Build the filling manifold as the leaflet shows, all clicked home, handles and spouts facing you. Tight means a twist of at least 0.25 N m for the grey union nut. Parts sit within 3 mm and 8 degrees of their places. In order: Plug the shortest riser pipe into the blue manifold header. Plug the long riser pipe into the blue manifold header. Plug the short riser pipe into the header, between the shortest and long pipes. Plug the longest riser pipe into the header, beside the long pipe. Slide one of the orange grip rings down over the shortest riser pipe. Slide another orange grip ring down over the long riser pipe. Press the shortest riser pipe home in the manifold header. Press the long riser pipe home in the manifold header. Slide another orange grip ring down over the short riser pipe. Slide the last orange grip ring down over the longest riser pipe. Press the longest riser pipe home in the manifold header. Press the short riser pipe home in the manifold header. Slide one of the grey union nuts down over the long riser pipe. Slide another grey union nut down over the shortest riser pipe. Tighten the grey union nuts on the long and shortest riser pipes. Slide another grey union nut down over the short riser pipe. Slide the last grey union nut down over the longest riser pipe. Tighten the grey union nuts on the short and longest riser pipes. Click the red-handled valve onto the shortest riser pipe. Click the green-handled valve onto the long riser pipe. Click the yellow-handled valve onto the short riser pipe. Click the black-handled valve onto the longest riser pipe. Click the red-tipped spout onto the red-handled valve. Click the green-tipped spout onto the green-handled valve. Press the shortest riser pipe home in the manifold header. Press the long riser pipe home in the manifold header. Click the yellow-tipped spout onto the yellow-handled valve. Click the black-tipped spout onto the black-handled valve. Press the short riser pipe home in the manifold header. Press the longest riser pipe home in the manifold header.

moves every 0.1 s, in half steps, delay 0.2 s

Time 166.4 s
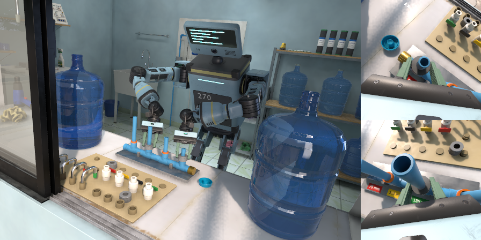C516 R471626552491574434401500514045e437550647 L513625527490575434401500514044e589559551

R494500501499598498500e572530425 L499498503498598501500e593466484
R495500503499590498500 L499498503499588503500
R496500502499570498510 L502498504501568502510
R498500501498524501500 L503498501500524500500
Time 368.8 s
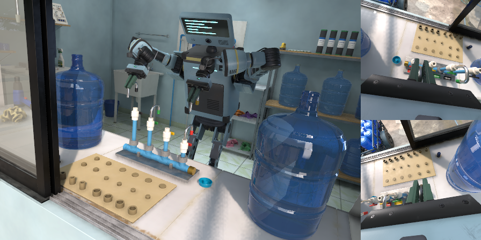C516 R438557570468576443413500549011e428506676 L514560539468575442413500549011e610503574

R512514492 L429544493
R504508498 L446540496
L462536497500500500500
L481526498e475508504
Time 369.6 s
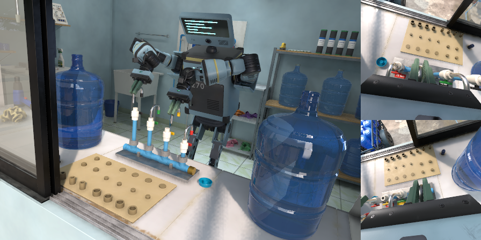C516 R444562566468576443413500549011e433507667 L494576537469576443413501549011e586512574

L500500500
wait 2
R507504496502500499500 L493504504
R514506493 L484508508501498497500
R515506490 L481510507
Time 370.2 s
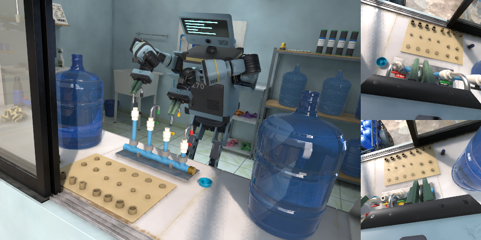C516 R444562566468576444413500549011e433507668 L494576537469576443413501549011e587513574

R515506490 L483508506
R511510495 L489512505
R504514500 L496514502
R500514500 L500514500
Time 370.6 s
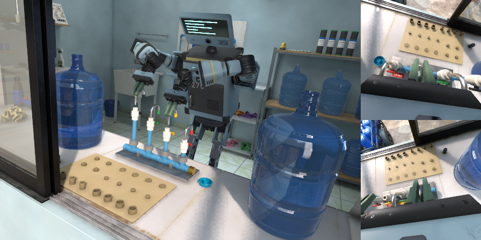C516 R448563564468576444413500549011e435508665 L490578539470577443412502548011e582514575

R498512501 L500512500
R500512500 L500512500
R500514500 L502514499500498500500
R500516500 L502514499
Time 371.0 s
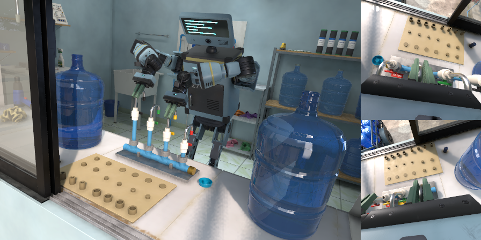C516 R448566564468576444413500549011e435509664 L490581539470577443412501548011e581516574

R500514500 L500512500
L500512500
hold
hold
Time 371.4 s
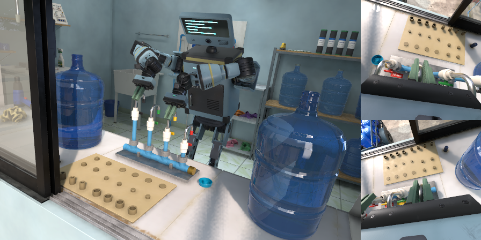C516 R448569564468576444413500549011e434511664 L490583539470576443412501548011e581517574

R499500498
hold
hold
R498500496
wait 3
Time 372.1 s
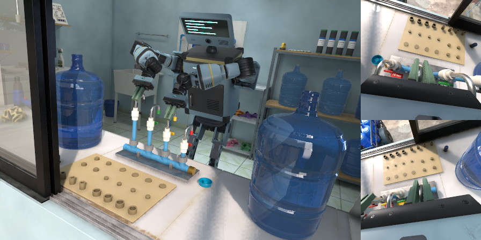C516 R448569564468576444413500549011e434511663 L490583539470576442412501548011e581517574

L499506498
L499498498
L502486499e504486503
R498498501 L505474497e506478504
L511472495
L516480492
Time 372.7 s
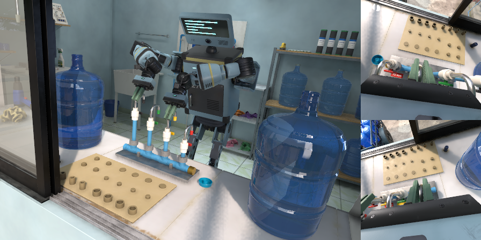C516 R448570563468576444413500549011e434511663 L490582539470577443412502548011e581516574

L515484490
L511490495
L505496497
L500498500
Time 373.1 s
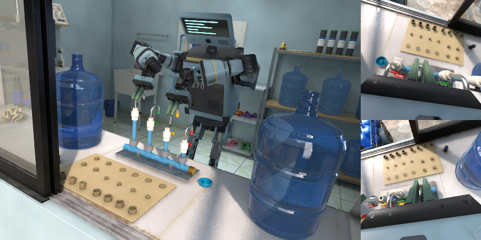C516 R448569564468576444413500549011e434511664 L493576537470576443412502548011e585513574

hold
hold
hold
L493504504500502500500
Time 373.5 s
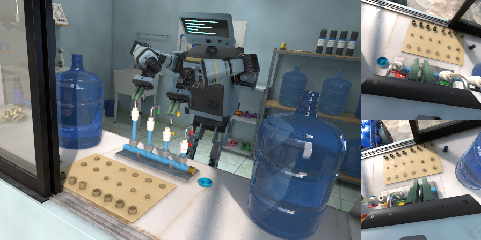C516 R448569564468576444413500549011e434511664 L494576537470576443412502548011e585513574

L486508507
L482510509
L484510508498502501500
L489512505
L496514502
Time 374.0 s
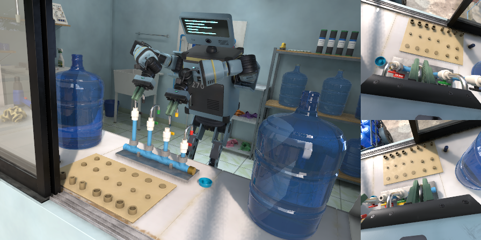C516 R448569564468576444413500549011e434511664 L491577538470577443412502548011e583514575

L500516500
L502514499
L500512500
L500512500
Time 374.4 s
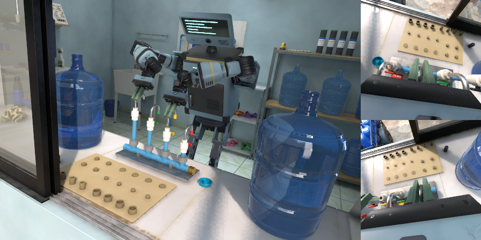C516 R448569564468576444413500549011e434511664 L490580539469576443413501549011e582516575

L500514500
L502514499
L502510499
L501506502
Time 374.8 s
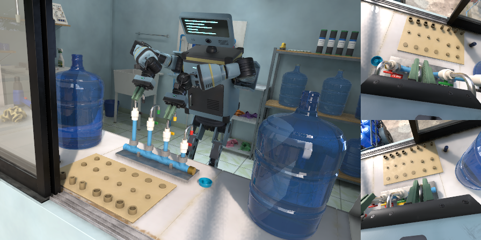C516 R448569564468576444413500549011e434511664 L490583539469576443413502549011e581518574

Le495492503
hold
hold
R502506499 L500506500502500499500
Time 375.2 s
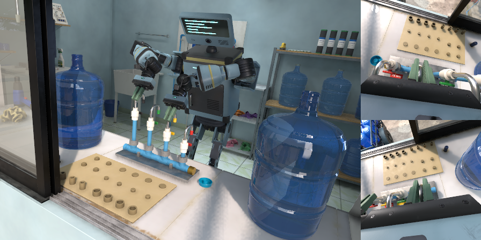C516 R448569564468576444413500549011e434511664 L490584539469576443413502549011e581518574

R503514501499498498500 L500512500
R503518501e500500500 L500514500503500501500
R500514500502500499500e503500496 L500514500
R500516500e502506495 L502512499502500499500
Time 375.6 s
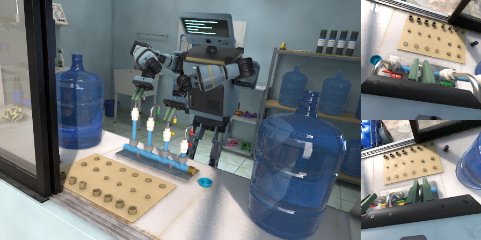C516 R448571564469576444413500549011e434512664 L490586539469576443413502549011e581518574

R498520501504500498500 L502516499503500496500
R498524501 L501518497
R497526499505500497500 L499520498504498498500
L501520497
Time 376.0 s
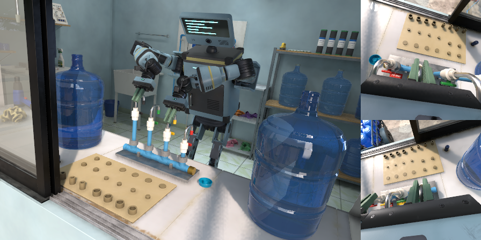C516 R448571564469576443413500549011e434512663 L490586539469577444413501549011e580519574

hold
hold
R497522499 L499516498
R497518499 L499514498
R499516498502500499500 L499512498
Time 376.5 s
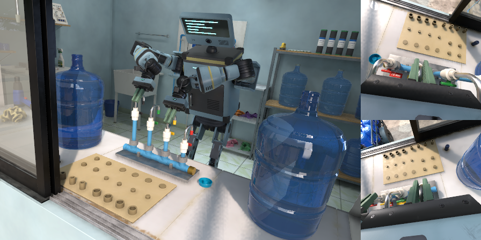C516 R448571564469577444413500549011e434512663 L490587539470577444413501548011e580519574

R499514498 L499510498
R499512498 L498508496499500498500
R499510498
L501506497
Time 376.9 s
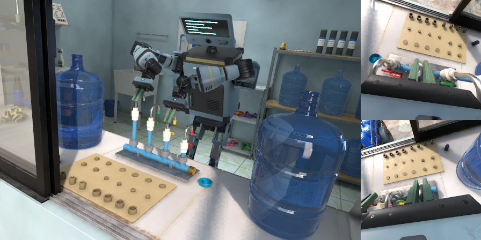C516 R448571564469577444413500549011e434512663 L490587539470577444412501548011e580519574

R499508498500500500500
L499504498
R499506498500500500525 L499504498500500500525
hold
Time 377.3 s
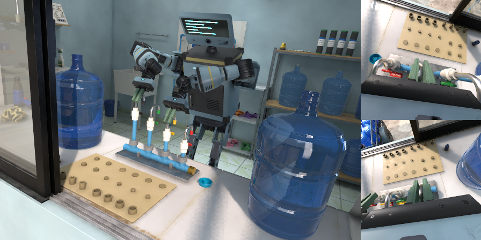C516 R448571564469577444413500549011e434512663 L490587539470577444413501548011e580519574

R499504498
hold
R501500502
R503496505 L503496505
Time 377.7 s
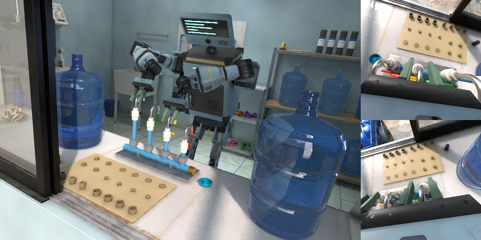C516 R448572564469577444413500549036e434512663 L490587539470577444413501548036e580519574

R505490511 L506488512
R512480523 L514480524
R521476537500500500508 L523480537500500500508
R531484552e489478528 L531494552498500501500e526478498
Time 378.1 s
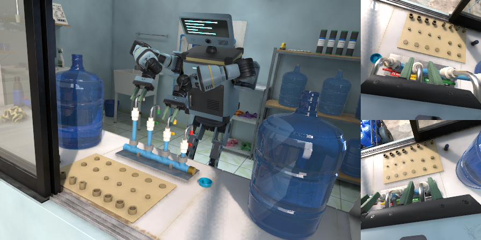C516 R449570566469577444413500549036e434511664 L491585541470577444413501549036e581518574

R535500561e488482529 L534514559496500502500e519490497
R531526556500500500500e488498520 L528538546489500505500e509510495
R522552543498500501500 L518562527482500509500e496536493
R514574522496500502500 L506576508476500514500e486558494
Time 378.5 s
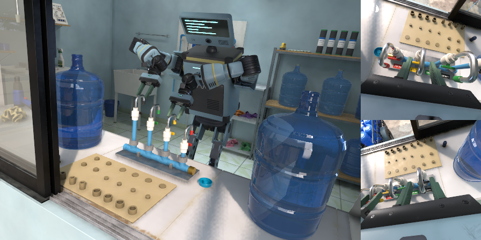C516 R456568577469576443413500549044e431507670 L498585552468575442413501549044e586514574

R505592506496500502500 L499586498472500516500e478574496
R502598499496500502500 L497586495471500517500e473584500
R499600498496500502500 L497584495472500516500e483600502
R499598498495500503500 L494574488475500513500e493602508
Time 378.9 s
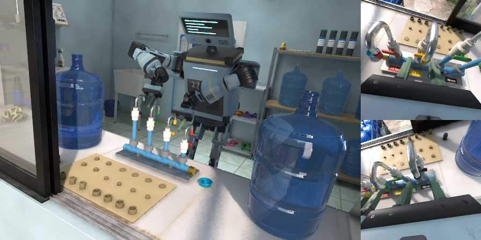C516 R458585582468575442413500549044e429513669 L499602554461559429413500549044e584526572

R499600498495500503500 L490566480480502510500e490584512
R496594493496500502500 L487544479488502506500e492552511
R492590488498500501500 L492530484e499536507
R487562475496500502500 L495508489
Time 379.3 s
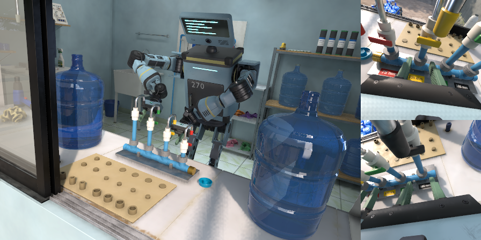C516 R458607581467572439413500549044e430527665 L497617551455542421413500549044e581546574

R485546470
R484522472
R488508481
R495502491
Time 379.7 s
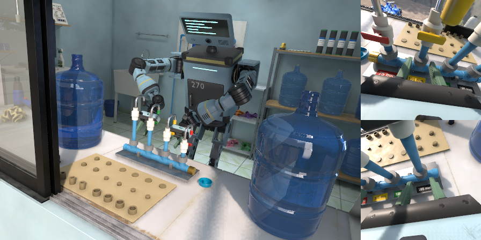C516 R455620576466571438413500549044e433538661 L496619549455541421413500549044e581550575

R499500498
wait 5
R501502502
hold
hold
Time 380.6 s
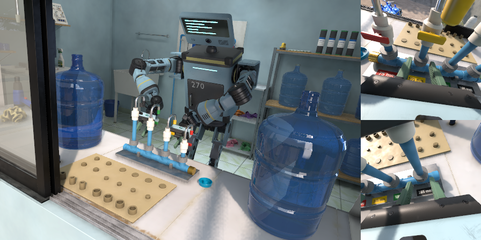C516 R454620574466571438413500549044e434539660 L496619549455541421413500549044e581550575

hold
R498500496 L497500495
R495500489 L493500490498498501500
R489500479 L486502482
R484500472500502500500e512498487 L482502473498498501500
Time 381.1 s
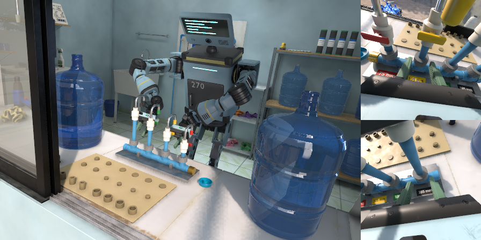C516 R454620574466571438413500549044e434539660 L496619549455541421413500549044e581550575

R483500471e512498485 L481498467
R485500470e512500487 L483498471498498501500
R486502478 L486500480
R491498487 L489498488
